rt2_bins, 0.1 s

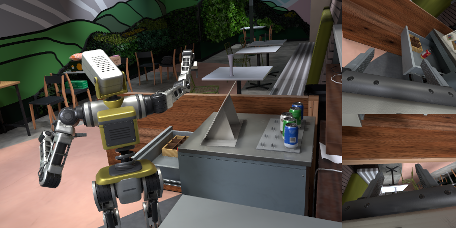R 599 -574 521, 54 -21 -82, 36 93 0, 74. L 336 230 321, 60 -73 -33, -69 -68 25, 110. Base. Camera -1455 43 950, 93 -20 -31, -24 -96 -10

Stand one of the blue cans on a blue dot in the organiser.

0 129 125 135 128 126 123 67 128 128 128 128 128 128 0 128 128 128
